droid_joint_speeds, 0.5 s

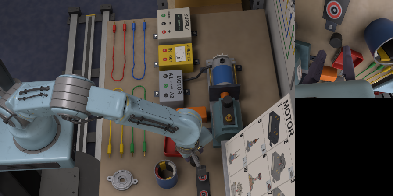R joints 36 42 29 97 -41 56 -134, 576 -155 62, 0 -1 -100, -82 -57 0, 38. Torso joints 506. Camera 606 -789 1434, -10 53 -84, 99 0 -11

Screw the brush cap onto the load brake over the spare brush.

[-0.02, 0.06, -0.03, 0.02, -0.01, -0.08, 0.06, 0.47, 0.000]
